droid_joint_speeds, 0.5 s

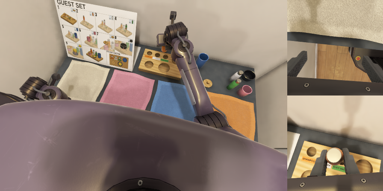R joints 28 -6 -29 78 0 -72 14, 641 30 930, 53 15 -83, 29 -96 1, 29. L joints -23 -8 38 123 42 -102 -80, 210 440 842, 0 0 -100, 0 -100 0, 110. Torso joints 790. Base. Head 14 68. Camera 109 16 1476, 36 9 -93, 24 -97 0

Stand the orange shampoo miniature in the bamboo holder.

[0.24, -0.16, -0.33, -0.56, 0.02, 0.28, 0.33, 0.78, 0.00, 0.00, 0.00, 0.00, 0.00, 0.01, 0.00, 0.00, 0.002, 0.000, 0.000, 0.000, 0.00, 0.00]
